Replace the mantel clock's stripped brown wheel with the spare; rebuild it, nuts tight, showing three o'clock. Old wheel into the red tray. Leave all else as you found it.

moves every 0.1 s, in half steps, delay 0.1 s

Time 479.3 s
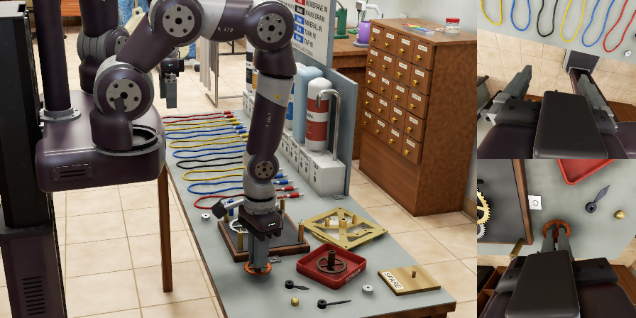C522 R508666524500600500549500413011e508539523 L447616657500600500528500404094e430499627

R505428516500502500500
R511416531500506500500
R517412549500510500500
R522416560501512502500
R529428574499516503500
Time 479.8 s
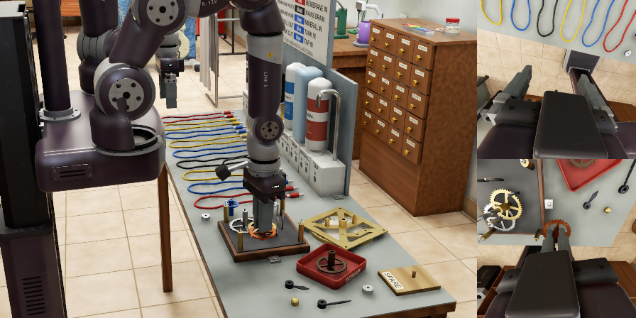C522 R511646531501600500544500410011e499522527 L447616657500600500528500404094e430499627

R532440587501518502500
R533454588500518500500
R530468580500516500500
R523492559502514499500
R513518535503514501500
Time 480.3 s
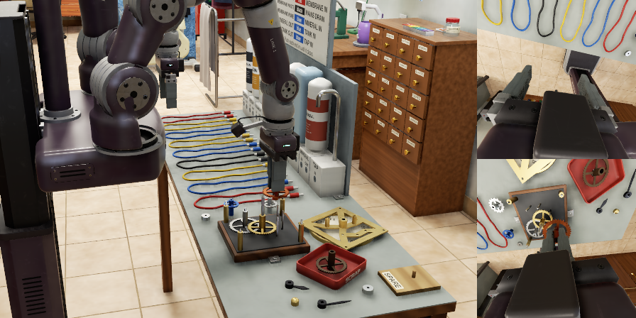C522 R519633552500600499531499405011e492514537 L447616657500600500528500404094e430499626

R504544514503510501500
R501556502502506499500
R499548498
R499530498
R497514499
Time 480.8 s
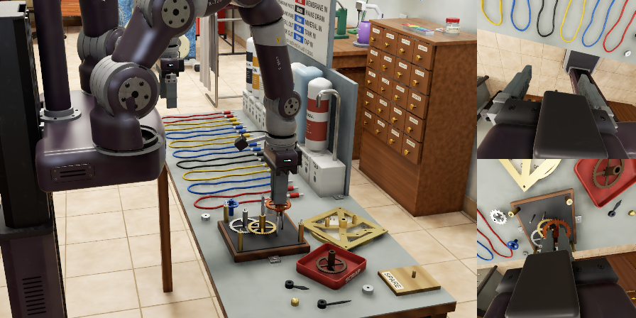C522 R520645555500600500525500403011e497522542 L447616657500600500528500404094e430499626

hold
hold
hold
R501504497
R500508496
R498510497
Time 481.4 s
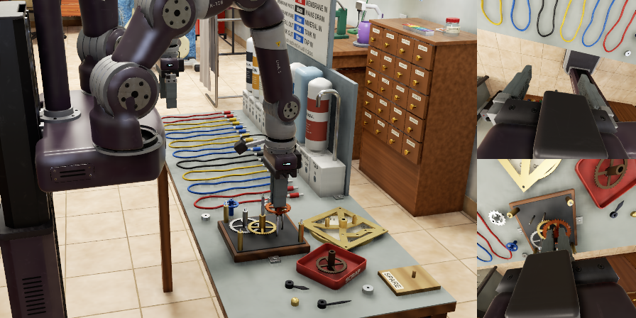C522 R520646555500600500525500403011e498524543 L447616657500600500528500404094e430499627

R499508498
R499504498
hold
hold
R499518498
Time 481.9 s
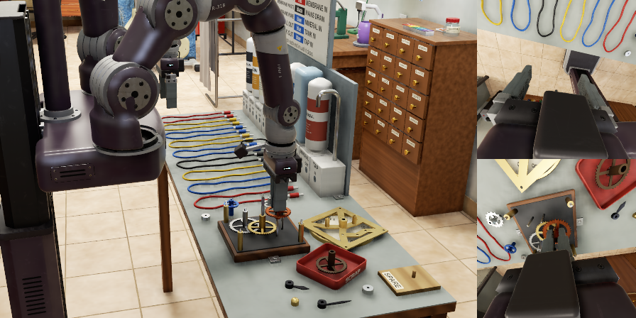C522 R520648555500600500525500403011e499526543 L447616657500600500528500404094e430499627

R499540498
R499550498
R497546499
R497534499
R499520498
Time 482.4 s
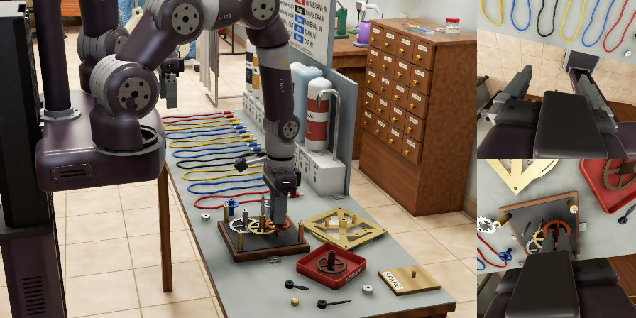C522 R520658555500600500525500403011e502534545 L447616657500600500528500404094e430499626

hold
R498502497
hold
hold
R499500498
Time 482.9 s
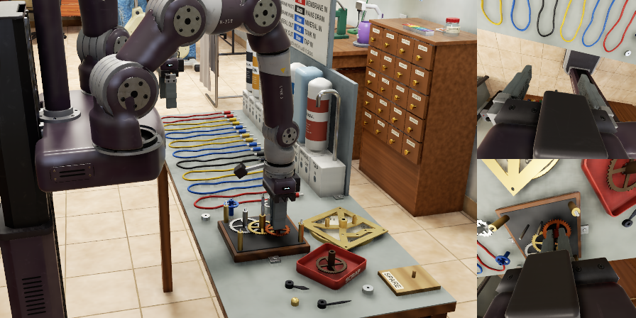C522 R520660555501600500525500403011e503536545 L447616657500600500528500404094e430499627

R499500498500500500514
R499500498500500500511
hold
hold
R497492499
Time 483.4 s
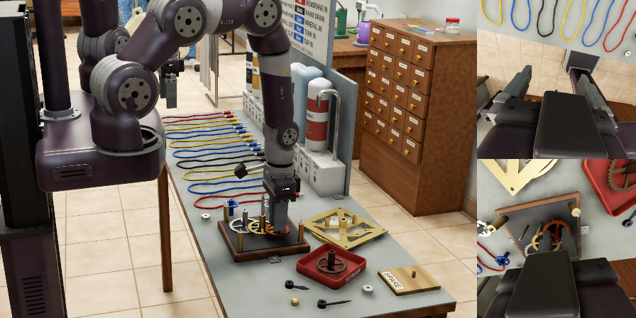C522 R520660555500600500525500403022e503536546 L447616657500600500528500404094e430499626

R497472499
R498450497
R499428498
R500416500
R499424506
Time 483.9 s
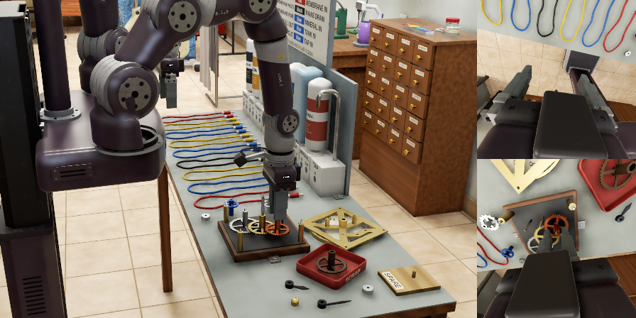C522 R520653555501600500525500403022e500528544 L447616657500600500528500404094e430499626

R497440518
R496468550
R495492581
R493516600
R493534604
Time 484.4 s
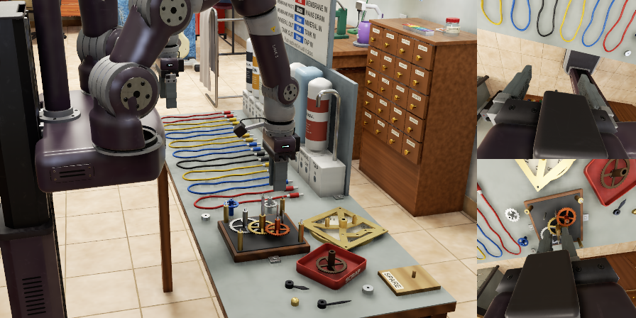C522 R519639565501600500525500403022e493520547 L447616656500600500528500404094e430499626

R492546603
R493550597
R494552580
R495552558
R497542535
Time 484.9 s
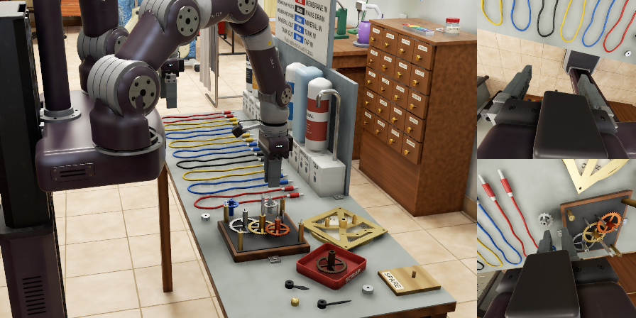C522 R518650591500600499525499403022e492535563 L447616657500600500528500404094e430499626

R497528521
hold
R498502501
hold
hold
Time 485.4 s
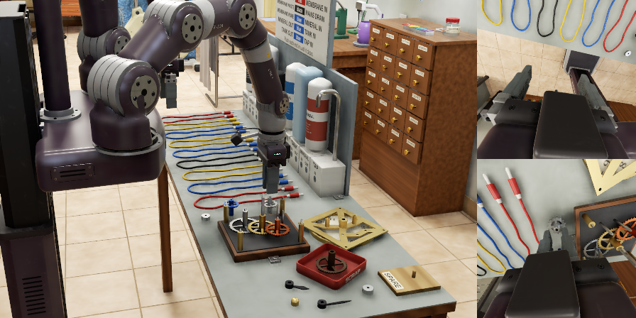C522 R518656596500600500525500403022e492541567 L447616657500600500528500404094e430499626

R501512497
R501526497
R501532497
R501530497
R501522497
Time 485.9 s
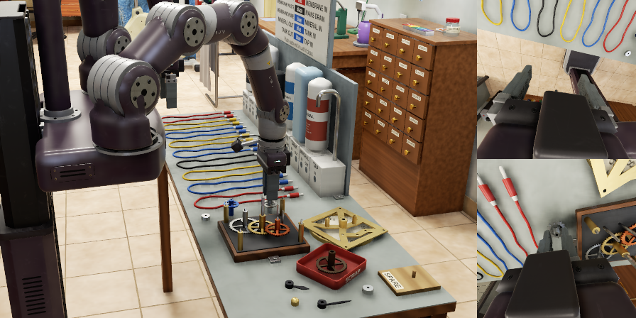C522 R518662596500600500525500403022e493545568 L447616657500600500528500404094e430499626

R498514497
hold
hold
R499498498500500500478
hold
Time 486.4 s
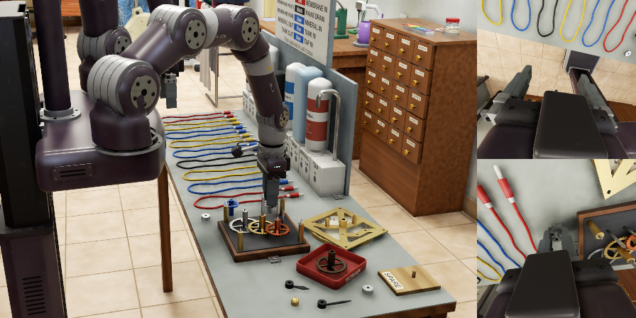C522 R518665596500600500525500403022e493548568 L447616657500600500528500404094e430499626

hold
hold
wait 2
R499474498
R500448496
R503420482
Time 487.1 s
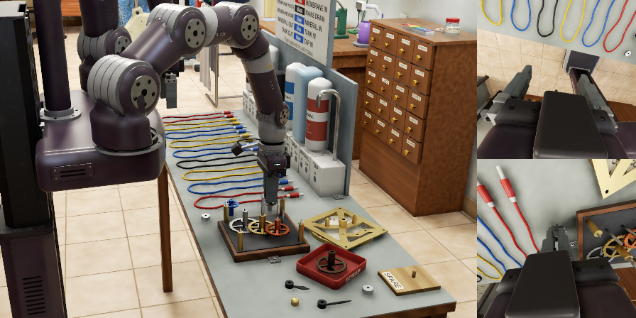C522 R518661596500600500525500403011e493547568 L447616657500600500528500404094e430499626

R504408466
R508412442
R511426421
R515456402
R517482394
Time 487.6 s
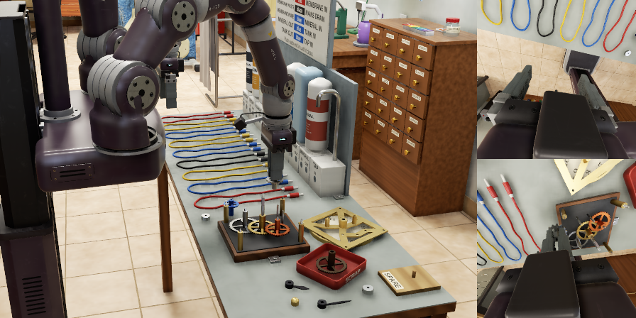C522 R520641583501600501525501403011e491528558 L447616657500600500528500404094e430499626

R516502399
R512512416
R505518449
R500520478
R498514494
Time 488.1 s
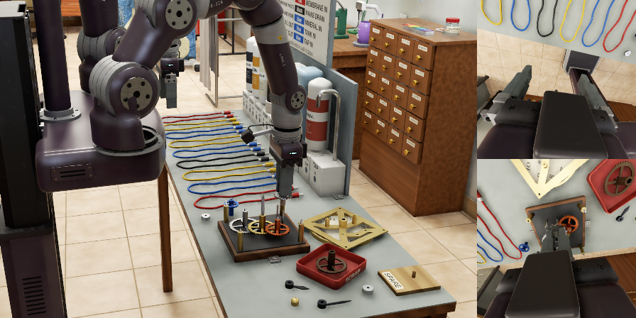C522 R524643563500600500525500403011e496524546 L447616657500600500528500404094e430499627

hold
hold
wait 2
R499502498
R499506498
R499510498
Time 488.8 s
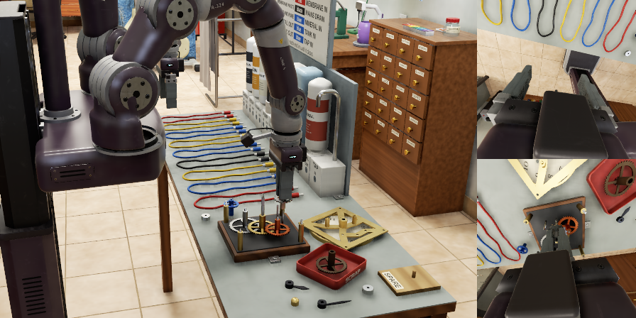C522 R523645563500600500525500403011e497526547 L447616657500600500528500404094e430499626

R499510498
hold
hold
hold
hold
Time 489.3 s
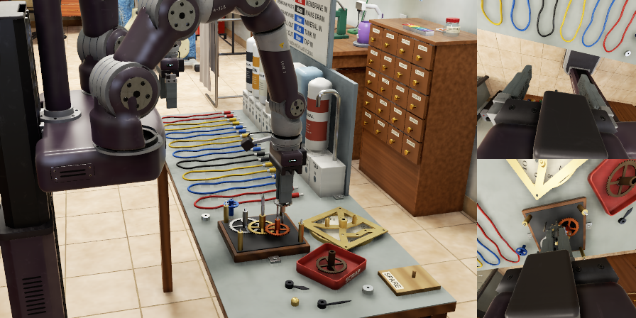C522 R524647563500600500525500403011e498527547 L447616657500600500528500404094e430499626

R499518498
R499540498
R499550498
R499546498
R499534498
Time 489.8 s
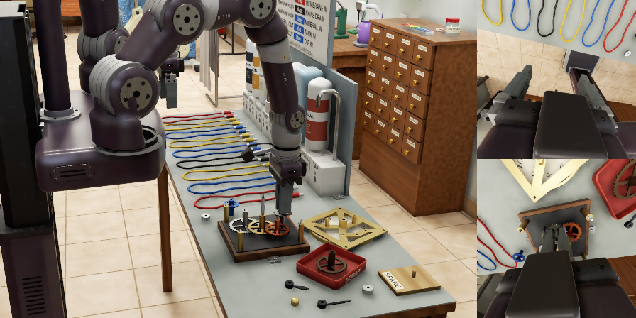C522 R524655563500600500525500403011e500533549 L447616657500600500528500404094e430499626

R499520498
hold
hold
hold
hold
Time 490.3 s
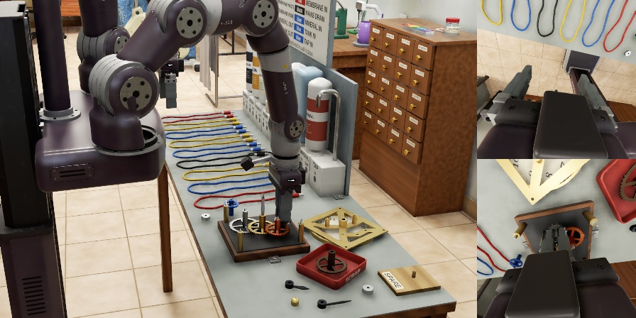C522 R524659563500600500525500403011e502537549 L447616657500600500528500404094e430499627

R499498498500500500515
R499498498500500500511
hold
hold
R498494497
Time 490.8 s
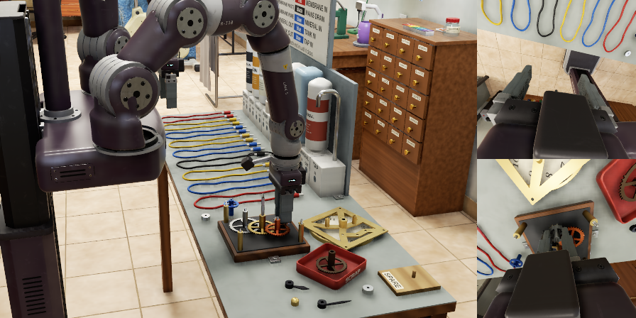C522 R524659563500600500525500403022e502537549 L447616657500600500528500404094e430499627

R498476497
R497452499
R492428505
R486418511
R477424520
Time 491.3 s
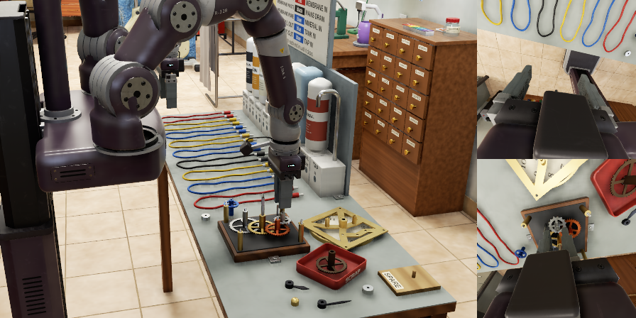C522 R523648564501600500525500403022e499529548 L447616657500600500528500404094e430499626

R469442525
R461474535
R453506542
R439528553
R430538562
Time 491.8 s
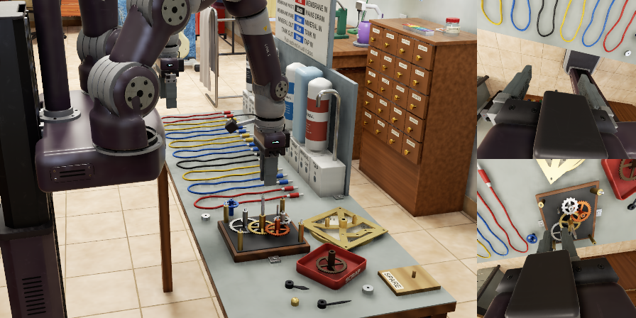C522 R513640573500600500525499403022e490521551 L447616657500600500528500404094e430499626

R427546564
R429550563
R439548553
R451544541
R467532526
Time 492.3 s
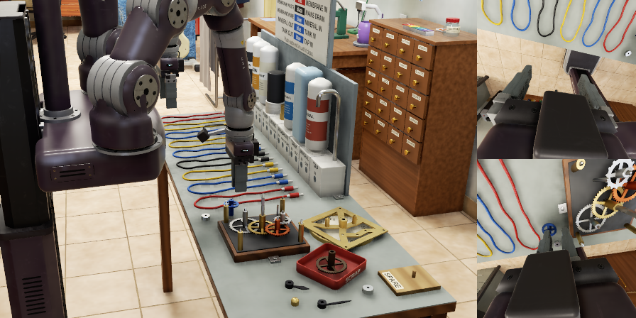C522 R496652589500600499525499403022e482530566 L447616657500600500528500404094e430499626

R481520515
R490508506
hold
hold
hold
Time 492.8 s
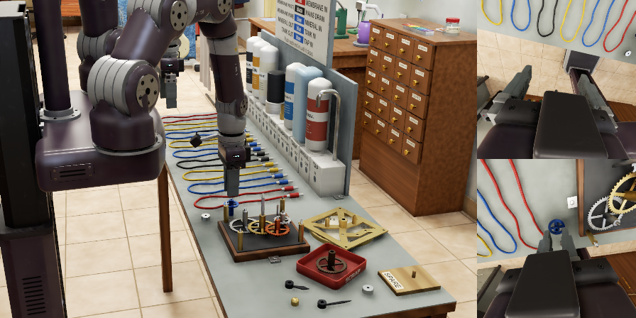C522 R493656592500600500525500403022e479534570 L447616657500600500528500404094e430499626

R499518498
R499536498
R498538497
R498524497
R498512497
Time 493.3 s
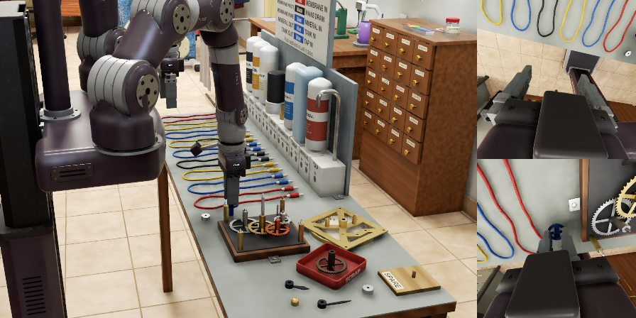C522 R493663592500600500525500403022e480539572 L447616657500600500528500404094e430499626

hold
hold
R499498498500500500478
hold
hold
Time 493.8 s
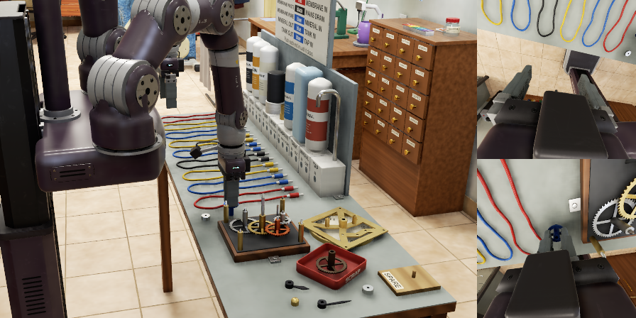C522 R492664592500600500525500403011e480541572 L447616657500600500528500404094e430499626

hold
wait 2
R501474497
R504450495
R516428485
R534420471
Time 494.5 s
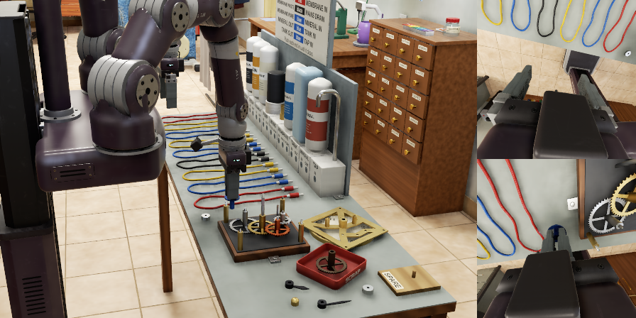C522 R493657592500600500525500403011e480536571 L447616657500600500528500404094e430499626

R552418459
R566426448
R579450437
R584476434
R580496439
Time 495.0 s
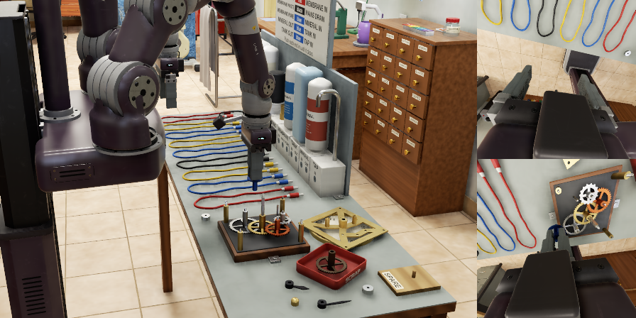C522 R509640579499600500525501403011e485522557 L447616657500600500528500404094e430499626

R566510448
R539518465
R514520484
R501512494
R499504498
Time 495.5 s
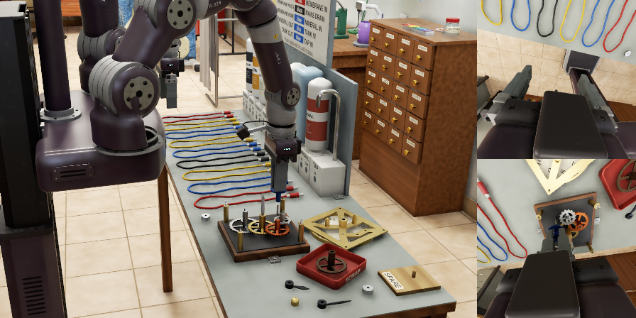C522 R521644570500600500525500403011e494525550 L447616657500600500528500404094e430499626

hold
hold
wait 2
R499502498
R499508498
R499510498
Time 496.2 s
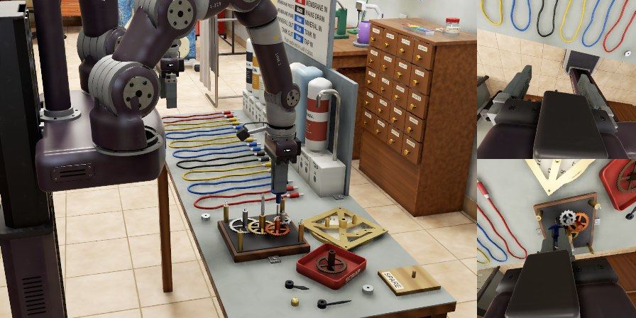C522 R521644570500600500525500403011e494526551 L447616657500600500528500404094e430499627

R499508498
R499504498
R499502498502500499500
hold
hold
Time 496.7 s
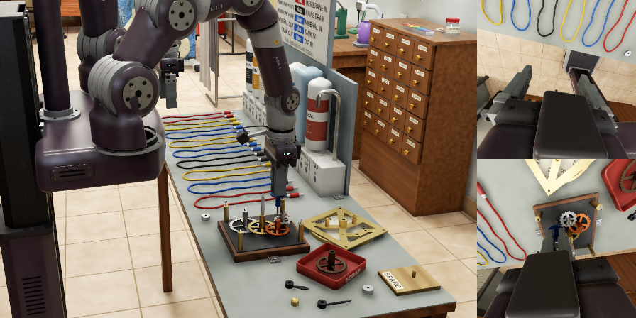C522 R521646570500600500525500403011e495527551 L447616657500600500528500404094e430499627

R499518498
R499540498
R499550498
R499546498
R499534498
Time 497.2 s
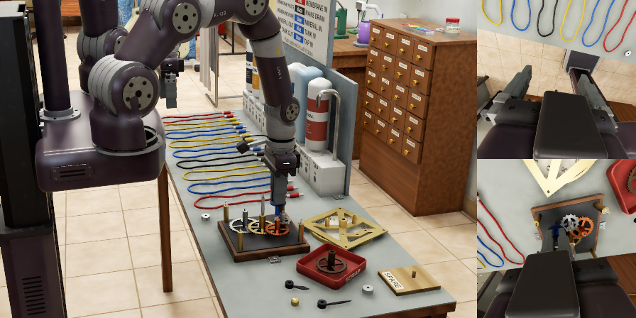C522 R521653570499600500525500403011e497533553 L447616657500600500528500404094e430499626

R499520498
hold
R499502498
hold
hold
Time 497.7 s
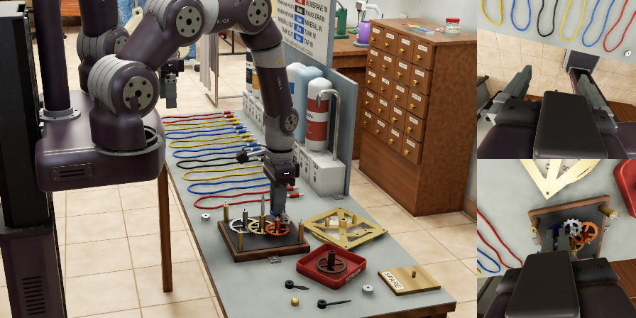C522 R521658570500600500525500403011e499537554 L447616657500600500528500404094e430499627

R501500497
R501498497500500500515
R499498498500500500511
hold
R499498498
R499494498
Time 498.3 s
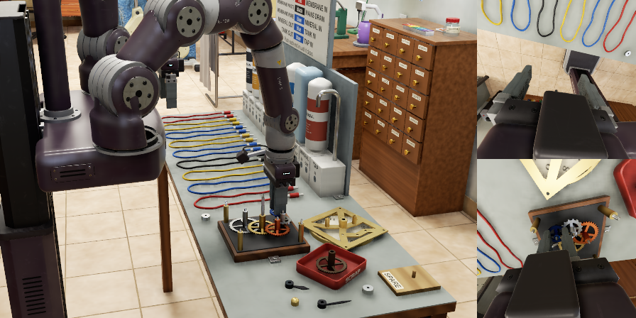C522 R521658571500600500525500403022e499537554 L447616657500600500528500404094e430499626

R499478498
R501462497500500500509
R508456497
R521460499500506500500
R550472501500526500500
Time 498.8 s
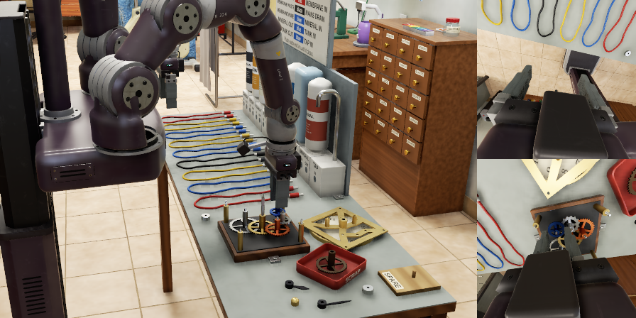C522 R522652570500600500525500403031e497532552 L447616657500600500528500404094e430499626

R577488501500546500500
R593504500500560500500
R597514499500568500500
R595522500500574500500
R591528501499576498500
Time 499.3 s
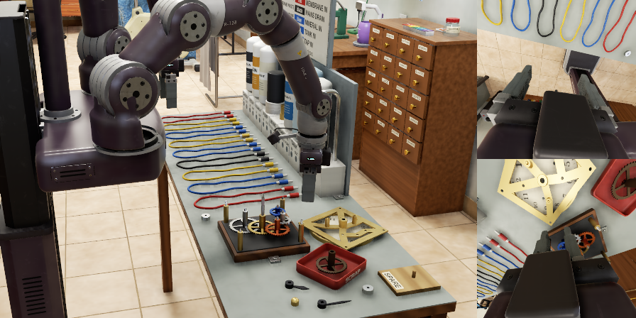C522 R541650571499600500484500401031e505537549 L447616657500600500528500404094e430499626

R577526501501574497500
R561522499501572497500
R542514499501566497500
R526508500501554497500
R512502500501532497500
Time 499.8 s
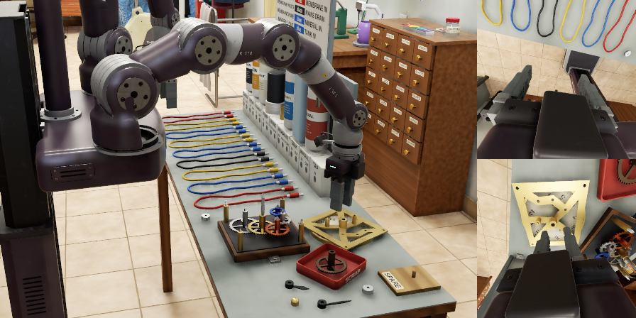C522 R560656571499600500427499432031e513553547 L447616657500600500528500404094e430499626

hold
hold
R499518498500498500500
R499536498500496500500
R497544499
